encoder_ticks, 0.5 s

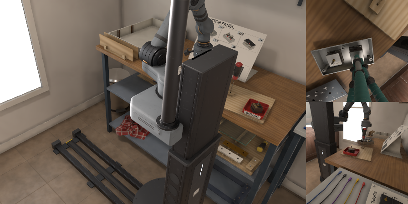R joints 12 82 31 114 -18 38 -3, 163 -382 928, -8 -3 -100, -99 7 8, 4. Torso joints 790. Base. Camera -543 791 1745, 54 -59 -60, -72 -70 5
2187,2984,2404,3349,1845,2475,2010,4,790,0,0,2048

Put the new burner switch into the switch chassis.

2235,3000,2417,3355,1968,2473,1844,0,790,0,0,2048
